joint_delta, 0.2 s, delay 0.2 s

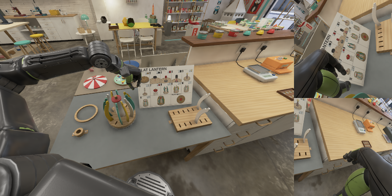R joints -4 102 44 129 93 -93 58, 351 -340 1197, 1 0 -100, 97 -25 1, 96, tips 15 -12 123, 21 106 124, 4 106 125, -13 107 122, -28 104 102. L joints 109 65 -96 122 81 -60 33, 458 197 1090, 7 -2 -100, -88 48 -7, 7, tips 15 -31 124, 16 -62 126, 7 -43 74, -10 -40 66, -21 -39 59. Torso joints 438. Base. Head 17 46. Camera 98 24 1408, 67 21 -72, 30 -96 0

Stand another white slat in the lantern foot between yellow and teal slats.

R501500501499501499499500t500500500 L485317502432501530528500t500500500i499500499m500500500r500500499l500500500 B500500500 E499500
